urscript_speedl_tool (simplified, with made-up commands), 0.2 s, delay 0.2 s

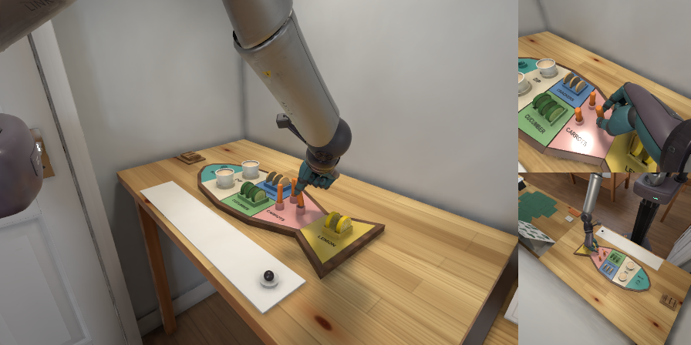R 96 322 624, -37 89 27, 58 0 81, 3, tips 15 34 124, 16 59 126, 6 44 68, -10 41 61, -21 40 54. Base. Camera 413, -1 40 91, 100 2 0

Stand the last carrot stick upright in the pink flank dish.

speedl(in_tool([-0.021, 0.001, -0.001, 0.00, 0.42, 0.00]), a=5)
rq_move(254)
set_thumb([0.000, 0.000, 0.000])
set_index([0.000, 0.000, 0.000])
set_middle([0.000, 0.000, 0.000])
set_ring([0.000, 0.000, 0.000])
set_little([0.000, 0.000, 0.000])
set_base([0.000, 0.000, 0.00])
